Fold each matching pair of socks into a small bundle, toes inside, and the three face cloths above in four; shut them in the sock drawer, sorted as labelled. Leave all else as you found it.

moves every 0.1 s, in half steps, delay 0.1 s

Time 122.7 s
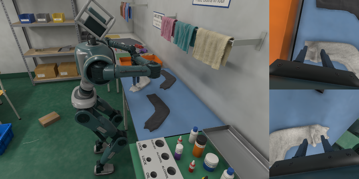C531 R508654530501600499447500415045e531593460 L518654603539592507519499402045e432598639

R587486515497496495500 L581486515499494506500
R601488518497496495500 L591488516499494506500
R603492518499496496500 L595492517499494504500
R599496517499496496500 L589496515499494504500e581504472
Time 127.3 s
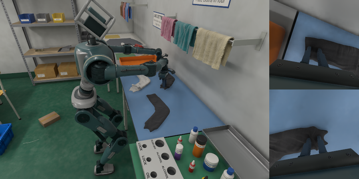C531 R568664538513599494456500410022e527598476 L575666614528595510534500406023e485607611

hold
R500508498498500500497 L500510502500500500497
hold
R502508499500500502497 L500512502500500502497
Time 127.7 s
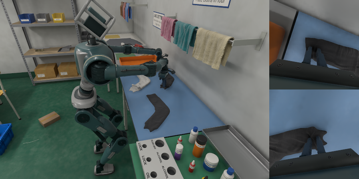C531 R568664538513599494456501410016e527598476 L575666614528595510533500406017e485607611

L500512502500500502500
R500508500500500502497 L500510500500500502497
hold
R500508498498500500497 L500510502500500500497
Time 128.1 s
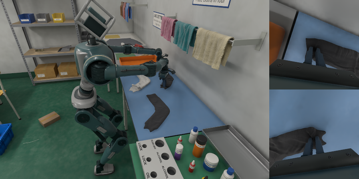C531 R568664538512599494456500410011e527598476 L575666614528596509533500406012e485607611

hold
R500510498500502500497 L500512502500500502497
hold
R500508498 L498510501
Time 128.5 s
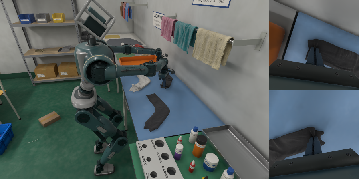C531 R568664538513599494456501410003e527598476 L575666614528595509533499406003e485607611

hold
L500512502
R500508498498500501507
hold
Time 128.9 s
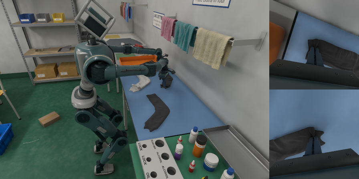C531 R568664538513599494455501411003e527598476 L575666614528596509533499406003e485607611

L498510501
R502510499500500500500
L500512502
R500508498
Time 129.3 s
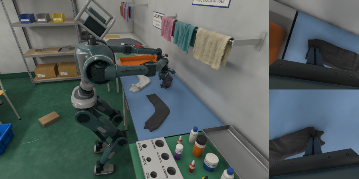C531 R568664538512599494455500411004e527598476 L575666614528596509533499406003e485607611

hold
hold
R497498497 L494502499
R491488496 L489490495
